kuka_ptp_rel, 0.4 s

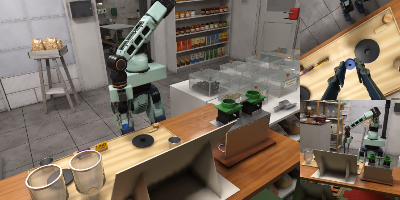R joints -9 51 -60 115 59 51 110, 379 -269 127, 1 -1 -100, 26 96 0, 27. Torso joints 438. Base. Camera 1256 -618 647, -80 45 -41, 52 85 -8

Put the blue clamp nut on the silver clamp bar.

PTP_REL {A1 -3.53, A2 -5.28, A3 0.95, A4 0.87, A5 -6.46, A6 -1.51, A7 -16.67}
GRIP(0.0)
